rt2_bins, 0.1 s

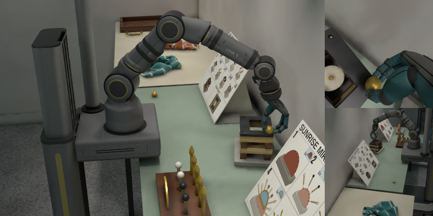R 537 -122 138, -35 3 -94, 93 -11 -35, 22, tips 12 22 104, 18 56 104, 3 57 104. Base. Camera 100 -1430 836, 6 91 -42, 100 -8 -3

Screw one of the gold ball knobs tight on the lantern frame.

0 128 128 128 128 128 92 234 128 129 128 128 127 128 128 127 128 128 128 128
